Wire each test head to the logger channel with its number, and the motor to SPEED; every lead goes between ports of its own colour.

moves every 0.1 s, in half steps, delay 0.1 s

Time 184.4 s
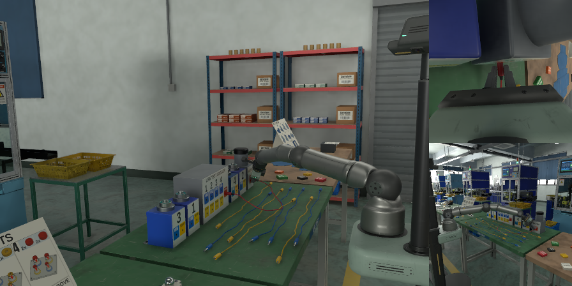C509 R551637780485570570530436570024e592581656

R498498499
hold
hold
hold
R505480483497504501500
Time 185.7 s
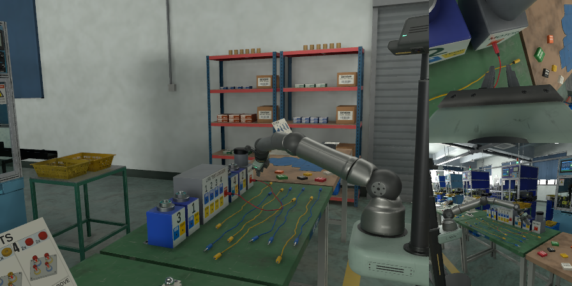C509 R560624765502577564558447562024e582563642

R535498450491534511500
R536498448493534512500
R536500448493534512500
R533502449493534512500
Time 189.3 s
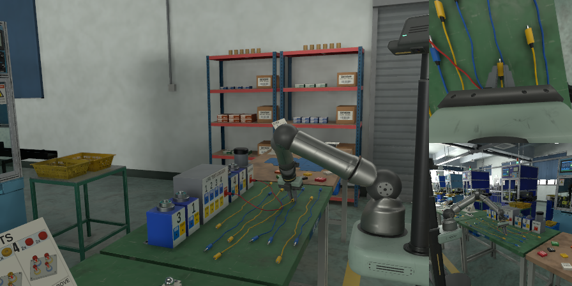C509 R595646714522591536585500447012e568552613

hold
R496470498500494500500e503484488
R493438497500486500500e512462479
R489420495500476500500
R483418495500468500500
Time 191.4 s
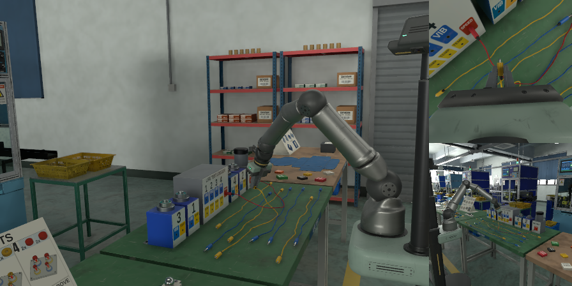C509 R540620682476591535581499558012e587520591

R427522452499464502500
R431526454500462500500
R437540459500462500500
R445554467499464502500
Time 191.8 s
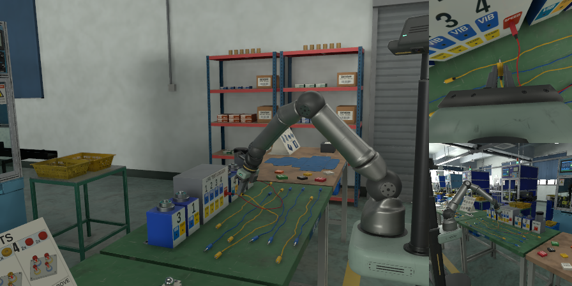C509 R524625671467591526561499579012e586522593

R452556481499470502500
R459548493500478500500e476534531
R477528498500488500500e482522516
hold
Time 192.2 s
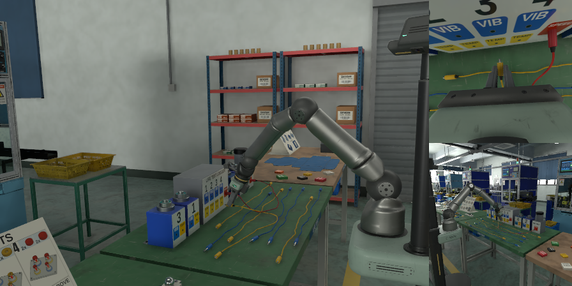C509 R513637666462591518542500591012e581528601

hold
hold
R486500507
R473500512
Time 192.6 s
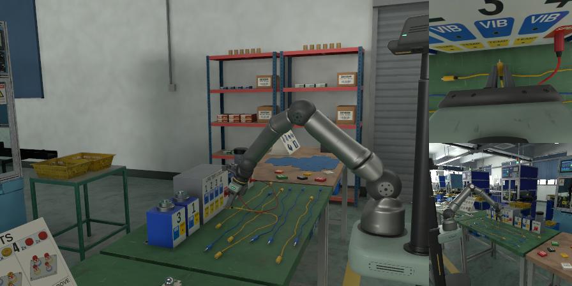C509 R512638666461591517540500591012e580529602

R469502515
R475500513
R480498511
R483500508
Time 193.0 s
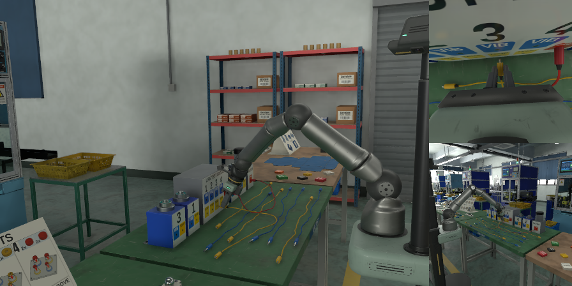C509 R506638669462591517540500591012e577533602

R484500506501500503500
R479498508
R475500513502500505500
R472500514503500508500
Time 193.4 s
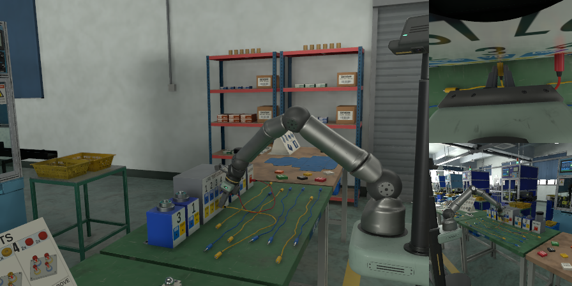C509 R504638670462591517540500592012e575535603

R477500512
R481500509
R491500505503500503500
R499500502502500501500
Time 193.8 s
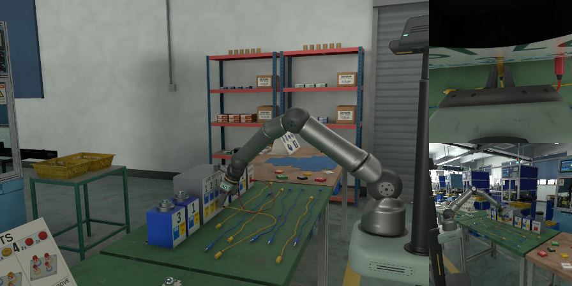C509 R503638671461591516540501592012e575536604

R502500501
hold
hold
R502500501501502498512
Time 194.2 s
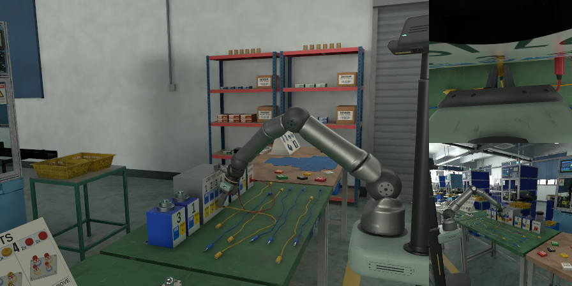C509 R503638671461590517540500592012e576535604

hold
R503500499500500500500
hold
hold
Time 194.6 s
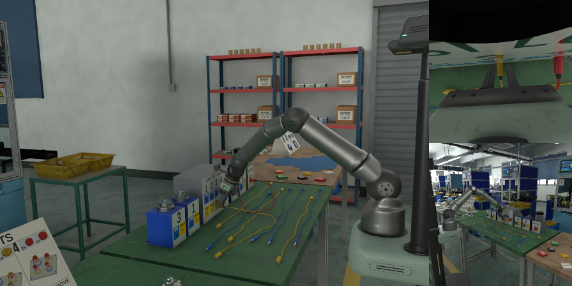C509 R503638671461591517540500591024e575535603

R498500499
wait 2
R506472492500494500500
R512446477500488500500
R508438451500478500500e532456472
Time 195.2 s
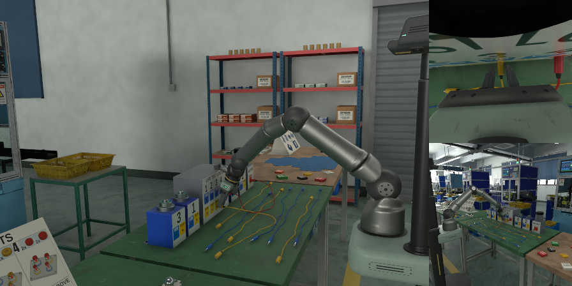C509 R503636670461591516539500592024e577533603

R498450429500470500500
R493468412500466500500
R494482405500464500500
R493494403500464500500
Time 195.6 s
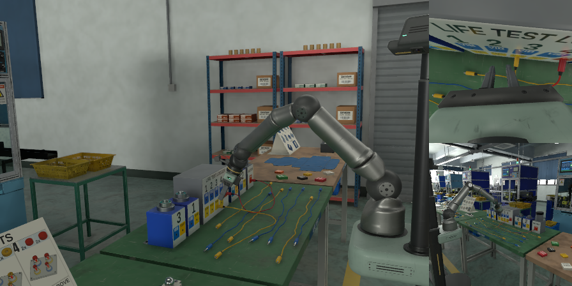C509 R504625656458590508519500598024e584524597

R493498403498464499500
R493498401498464499500
R493500401500466500500e511486474
R493500401500466500500
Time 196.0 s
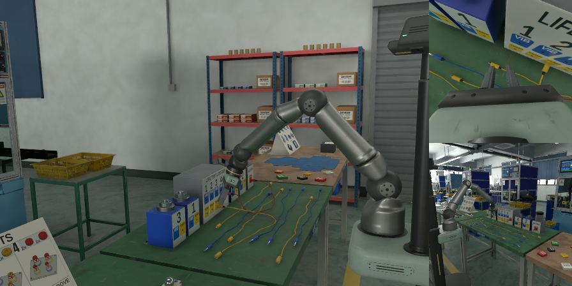C509 R503624634458591496491500600024e589519593

R493500401500464500500
R494500404500464500500
R497500403500464500500
R496500400498464499500
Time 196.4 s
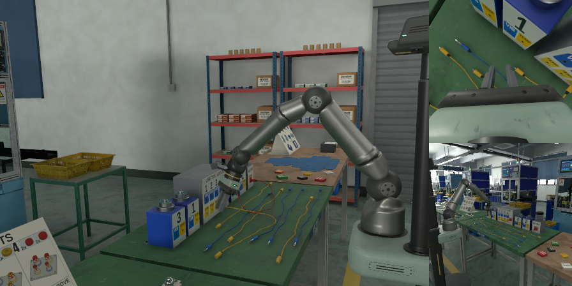C509 R501624612460591485465499594024e591517589

R495500402498466499500
R495502402500466500500e494502473
R495504402500464500500
R495508402500464500500
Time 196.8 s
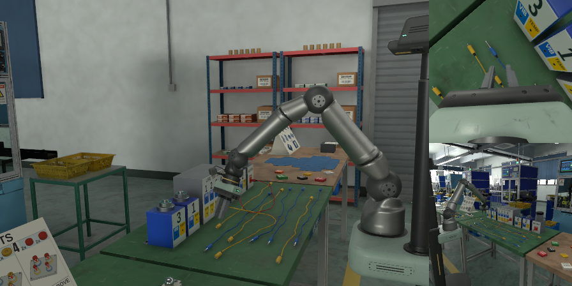C509 R501624590466591475441500581024e591517584

R497516407500466500500
R498536416500464500500
R498554431500466500500
R499564454498472499500
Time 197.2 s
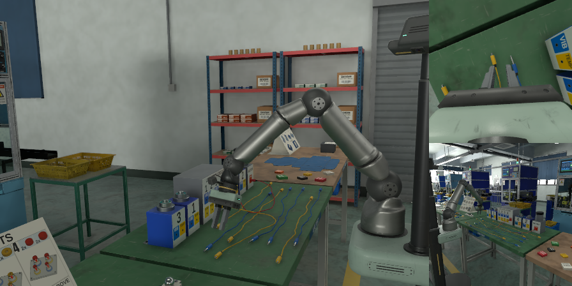C509 R500628569474591467421499561024e586520580

R502558475498480499500
R501536492500490500500
hold
hold
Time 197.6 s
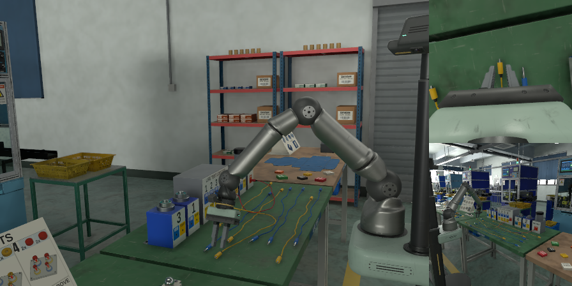C509 R500640562480591463412500548024e579526581

hold
hold
hold
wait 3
R502516501
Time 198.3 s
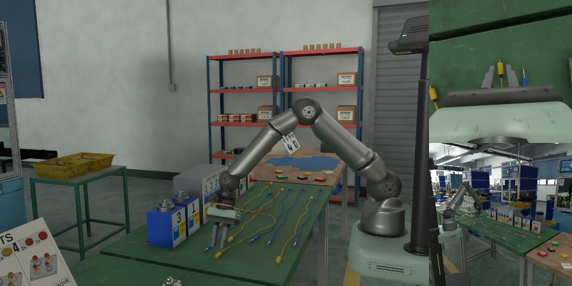C509 R500640562480591463412500548024e579526581

R502532501
R500534500e485516500
R500526500e488514497
R500514500
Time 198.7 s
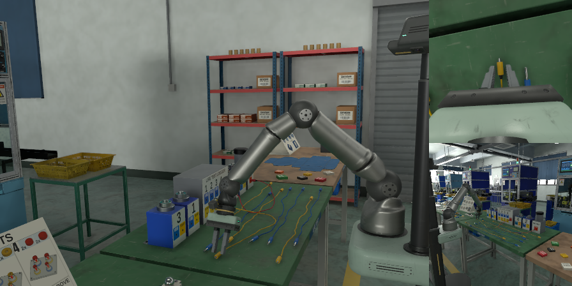C509 R500646562480591463412500548024e577529582

hold
hold
R500500500500500500476
hold
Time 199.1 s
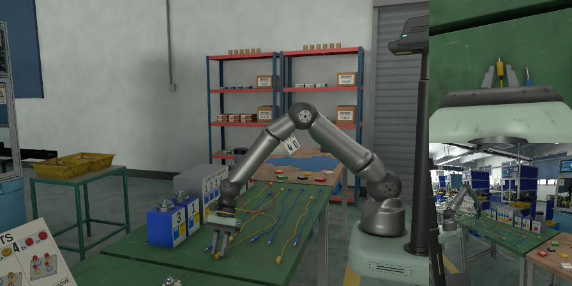C509 R500647562480591463412500548018e576530581

hold
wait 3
R500478500500504500500
R497456501500510500500
R496452505500522500500
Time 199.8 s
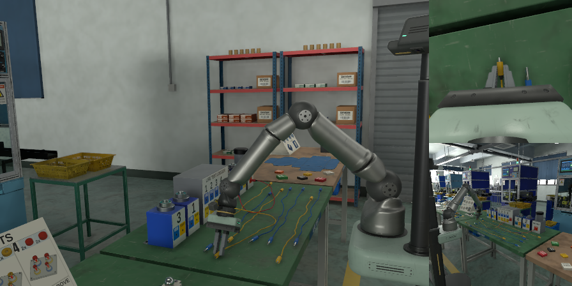C509 R500645562479591463413500549012e577529581

R494460508500530500500
R491462509500534500500
R491462509500536500500
R490466513500536500500
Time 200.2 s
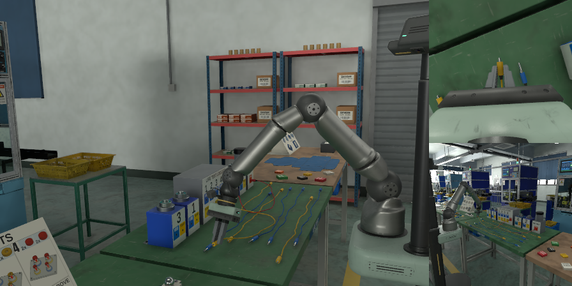C509 R499635564472591468425500566012e583523578

R487468519500534500500
R485472524500534500500
R482476527500536500500
R480484531500536500500
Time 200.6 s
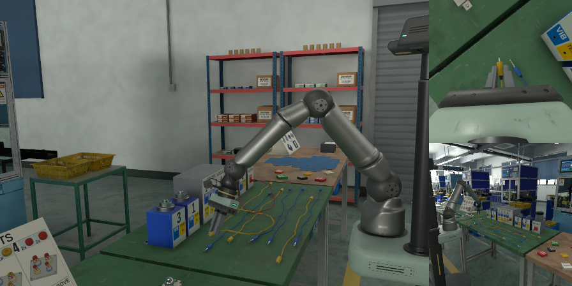C509 R496628568465591477445500584012e588519573

R479490532502534501500
R478494534502534501500
R478498534500536500500e490512469
R479502537500536500500
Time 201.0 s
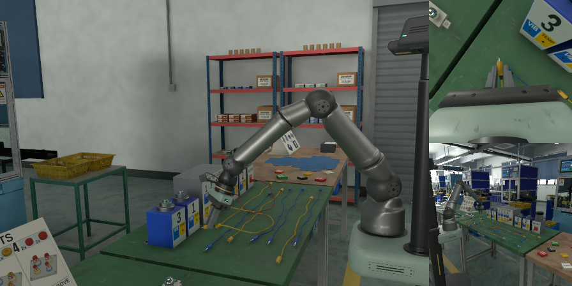C509 R492625575459591487470500595012e588519569

R480504535500534500500
R480508535500534500500
R481512533500536500500
R483520529502536501500
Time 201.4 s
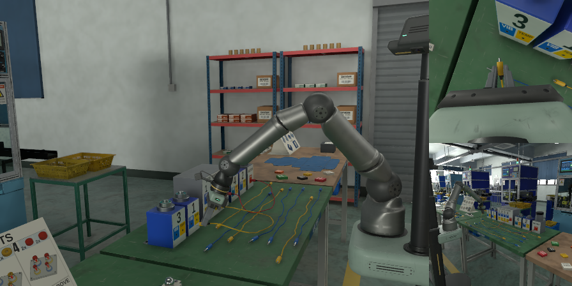C509 R487626583458591498497500600012e584523563

R486526527502534501500
R489530519500534500500
R489532515500534500500
R485532515500530500500
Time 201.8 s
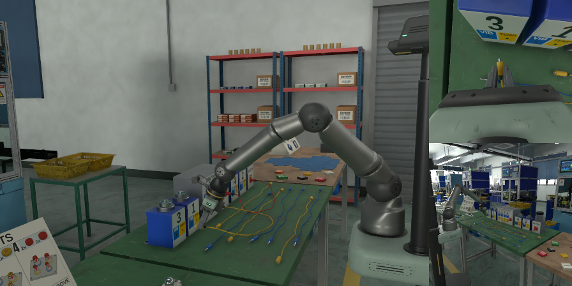C509 R484632589459591510524500597012e580530556

R480526515500522500500
R487516510500512500500
hold
R500500500
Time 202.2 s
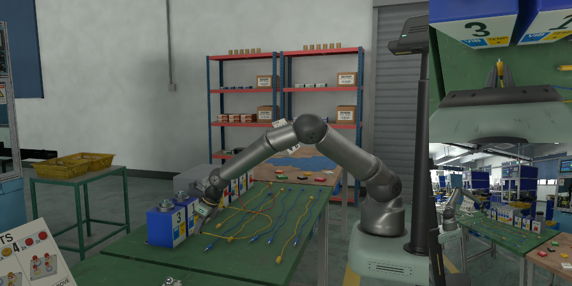C509 R480637591461591517540500592012e575538551

hold
R497500501
R486500507
R473500512
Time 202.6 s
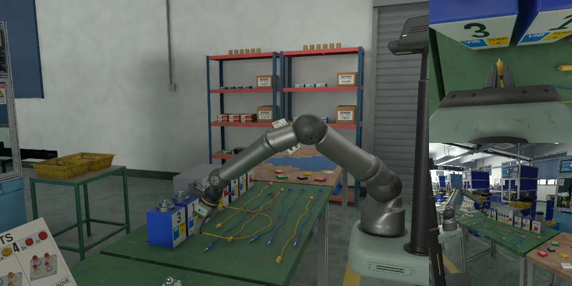C509 R480637592461591517540500592012e575538551

R469500515
R473500512
R478498510
R482500507
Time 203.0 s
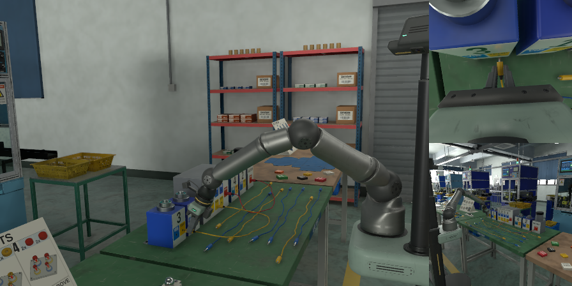C509 R474637594461591517540500592012e571542553

R483500508501500503500
R481500509502500505500
R476500509e492516499
R473500512504500506500
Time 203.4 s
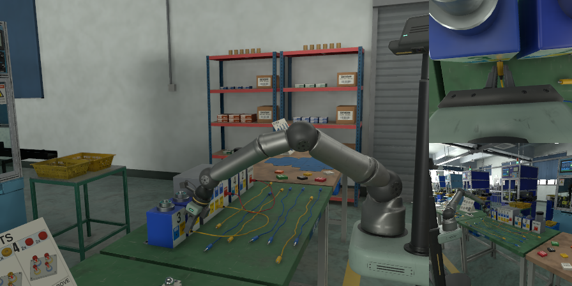C509 R471637595461591517540500592012e569544554

hold
hold
R491498505500500504500
R500498500499500502500
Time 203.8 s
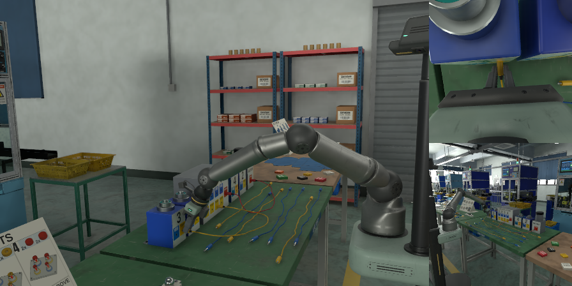C509 R471637596461591517540500592012e568546554

R503498499
hold
hold
R503498499501500498512
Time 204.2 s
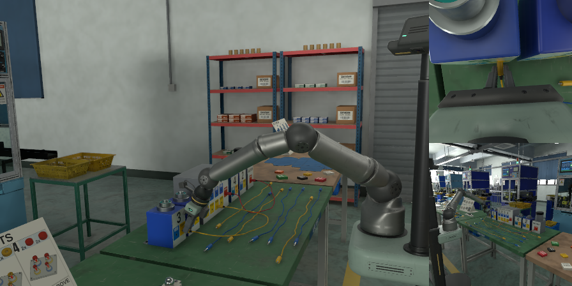C509 R471637596461590517540500592012e569545554

hold
hold
hold
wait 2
R508482497500494500500
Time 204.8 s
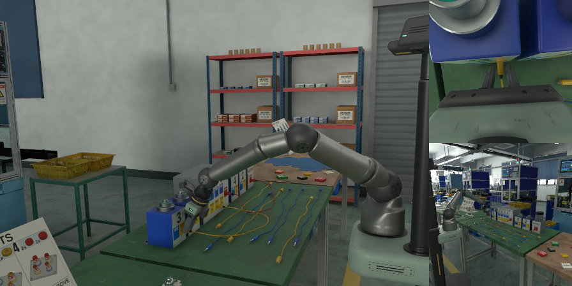C509 R471637595461591517540500592024e569545553

R514464493500488500500
R515464491499478502500
R511476490500468500500
R512482488500464500500
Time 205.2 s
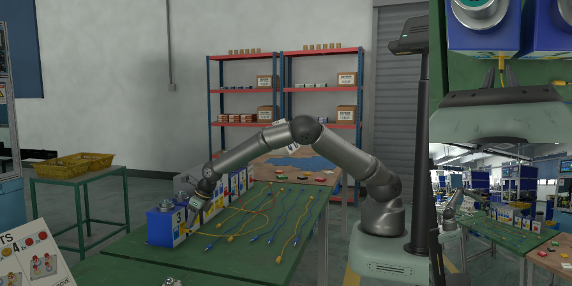C509 R473631594459590512528500596024e572539556

R515486485500464500500
R517490486500464500500
R520494485500464500500
R522498484498464499500
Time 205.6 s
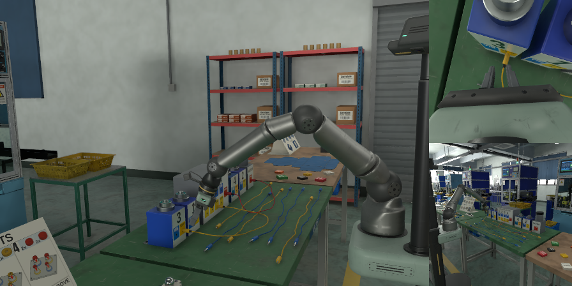C509 R477628591457590501500499600024e576531564

R521498483498464499500
R521500483500464500500e510486526
R521500483500464500500
R523502482501464498500
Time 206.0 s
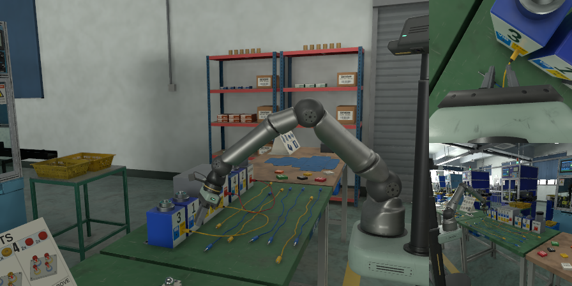C509 R482628587459590489473500596024e579527572

R522502486500464500500
R522504484498464499500
R522508486498464499500
R519514487500464500500
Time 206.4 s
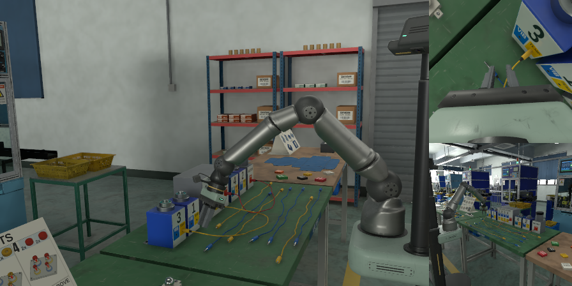C509 R487629584464591478447500585024e581525578

R516516488500464500500
R514520489500464500500
R511522494500464500500
R511522496500464500500
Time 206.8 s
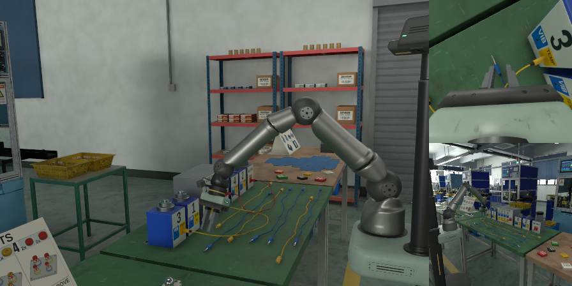C509 R490632581471591469426500567024e580526584

R509524495500464500500
R507528494500470500500e479522508
R506528496500476500500
R503518497500486500500
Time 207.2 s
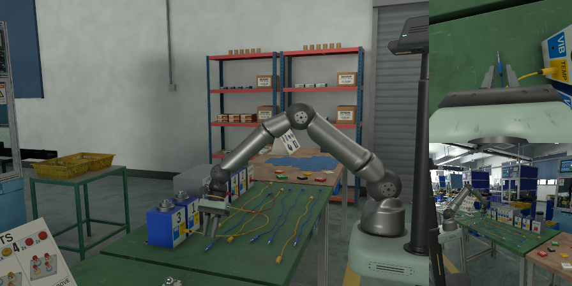C509 R492638580480591463412500547024e576531588

hold
R500500500
hold
R500502500
R500516500
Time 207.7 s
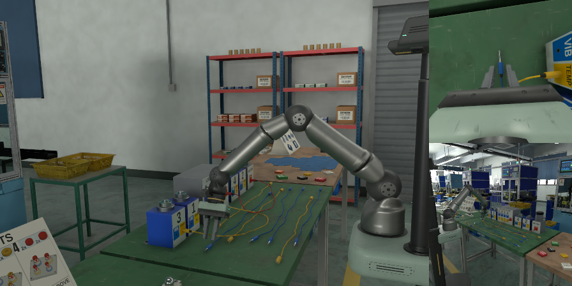C509 R492640580481591462410500543024e574532588

R500530500
R500532500500498500500
R500528500
R500516500
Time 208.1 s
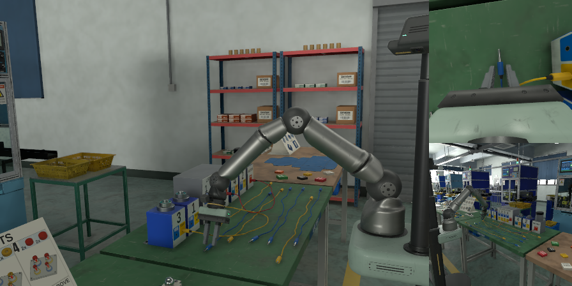C509 R492646580482591462409500542024e572535589

hold
hold
R500500500500500500476
hold
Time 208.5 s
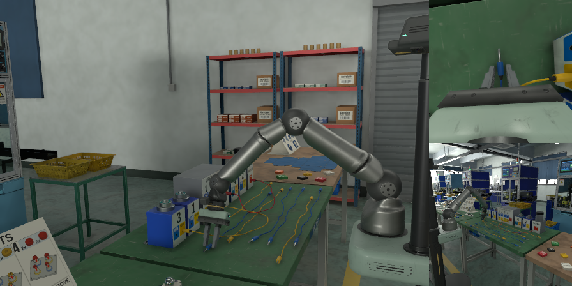C509 R492647580482591462409500542024e572536590

hold
hold
hold
hold
R503468497
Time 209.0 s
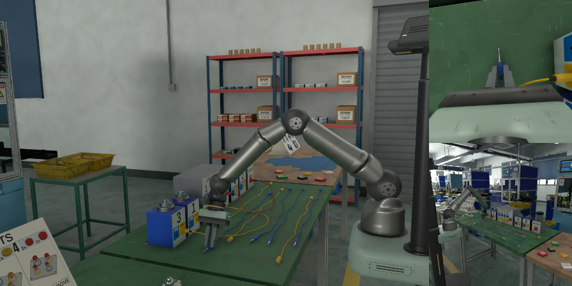C509 R492647580482591462409500542012e572536590

R509438495500504500500
R511436494500516500500
R508454492501528498500
R507464494501534498500
